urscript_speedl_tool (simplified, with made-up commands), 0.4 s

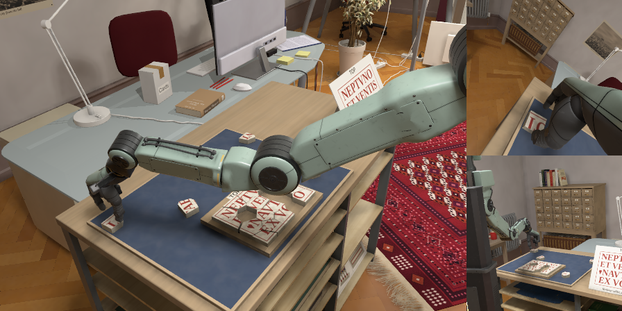R -371 708 843, 0 100 0, -77 0 64, 35, tips 20 19 149, 20 93 150, 8 53 90, -13 48 80. Base. Camera 777, -3 55 84, 100 5 0

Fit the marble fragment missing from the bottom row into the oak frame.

speedl(in_tool([0.000, 0.000, 0.017, 0.00, 0.00, 0.00]), a=5)
rq_move(179)
set_thumb([0.000, 0.000, 0.000])
set_index([0.000, 0.000, 0.000])
set_middle([0.000, 0.000, 0.000])
set_ring([0.000, 0.000, 0.000])
set_base([0.000, 0.000, 0.000])
